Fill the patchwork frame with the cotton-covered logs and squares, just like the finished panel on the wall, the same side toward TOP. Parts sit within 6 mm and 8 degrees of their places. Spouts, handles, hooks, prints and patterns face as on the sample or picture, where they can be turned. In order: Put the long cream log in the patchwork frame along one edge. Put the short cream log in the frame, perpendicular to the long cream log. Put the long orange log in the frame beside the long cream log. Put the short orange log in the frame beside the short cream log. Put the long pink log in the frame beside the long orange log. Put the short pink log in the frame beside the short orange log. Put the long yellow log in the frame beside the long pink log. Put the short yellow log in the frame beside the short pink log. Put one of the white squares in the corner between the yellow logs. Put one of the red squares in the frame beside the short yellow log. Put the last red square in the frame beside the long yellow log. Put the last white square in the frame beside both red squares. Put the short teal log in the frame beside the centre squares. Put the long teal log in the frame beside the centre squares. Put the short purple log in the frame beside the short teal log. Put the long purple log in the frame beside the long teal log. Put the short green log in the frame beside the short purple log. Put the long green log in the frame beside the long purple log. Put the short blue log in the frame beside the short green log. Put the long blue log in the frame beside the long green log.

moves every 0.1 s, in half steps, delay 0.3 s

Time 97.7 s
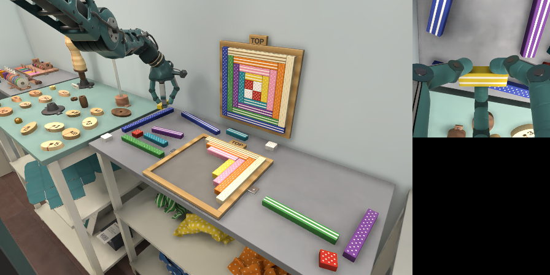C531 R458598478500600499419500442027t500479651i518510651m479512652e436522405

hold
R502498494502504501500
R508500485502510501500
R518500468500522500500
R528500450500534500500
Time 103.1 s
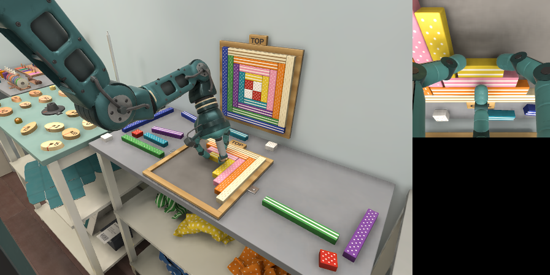C531 R505611409512598515464490593043t500471652i526515653m474515653e451549364

R501500496t500496502i499499500
R499498492
R498498490
R498494490t500495501
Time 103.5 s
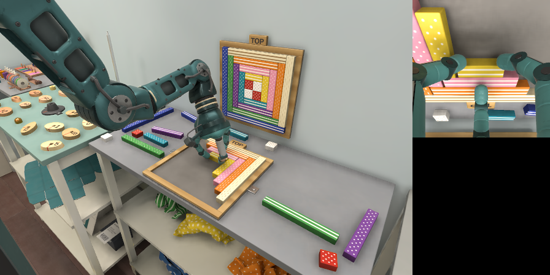C531 R505611409512598515464490593043t500471652i526515653m474515653e451549364

R495484493
R491476498500498500500
R472478510498490499500t500499500
R449486522496484499500t500501499i502501500m499501500
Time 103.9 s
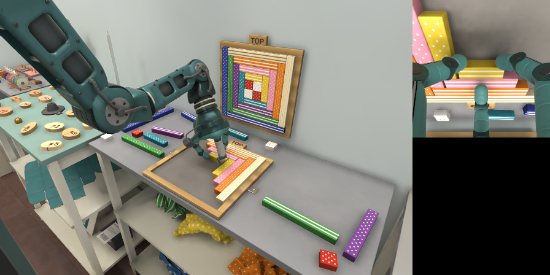C531 R504611407513598516464490593042t500471653i525515653m474515653e450550362

R419494535493476499500t500502499
R397498545492468501500t500502499
R387500547490464499500
R384502547489460501500
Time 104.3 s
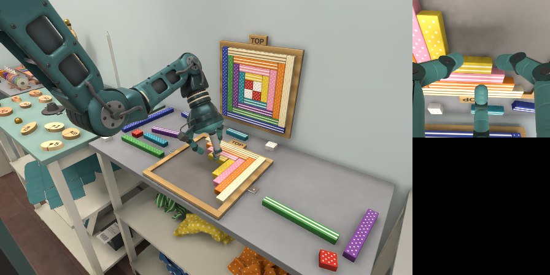C531 R498606409513598515458491590044t500467653i525515653m474515653e447551361

R385502548490458502500
R384500550493456502500
R385500548493458502500
R385500548492464503500
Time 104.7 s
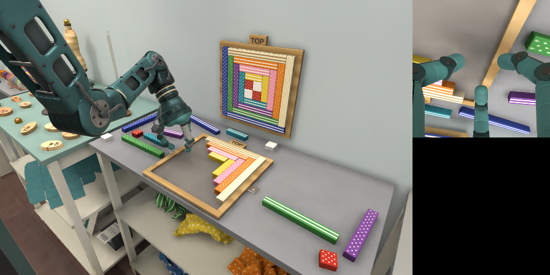C531 R475606418510599511436498577045t500469653i527516653m473515653e438552363

R385500548493468505500
R385500548493470505500
R385500548493472505500
R385502548493474505500
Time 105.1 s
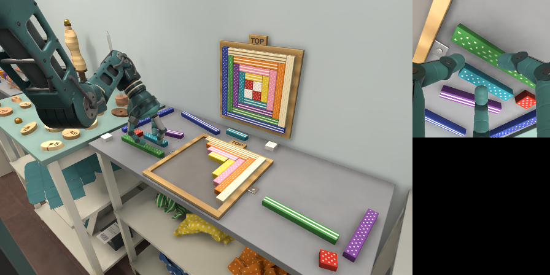C531 R450606429507600507416502554045t500469653i527516653m473515653e430550368

R390504547496474505500
R399508542496474505500
R427514529496480505500
R454518518497488503500
